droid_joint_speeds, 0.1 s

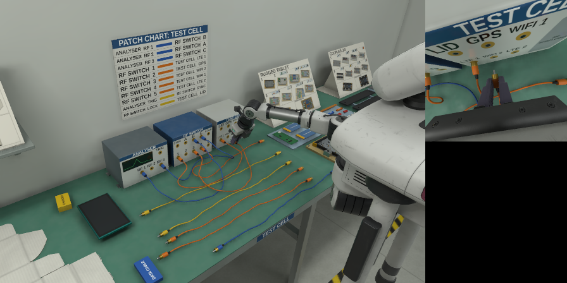R joints 57 92 -93 82 81 -64 27, 902 -167 852, 43 0 -90, 1 -100 0, 13. Torso joints 583. Base. Camera -65 755 1666, 66 -54 -52, -62 -78 2

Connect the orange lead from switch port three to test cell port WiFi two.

[-0.16, -0.04, 0.04, -0.33, 0.05, -0.02, -0.19, 1.00, 0.000, 0.000, 0.000, 0.00]
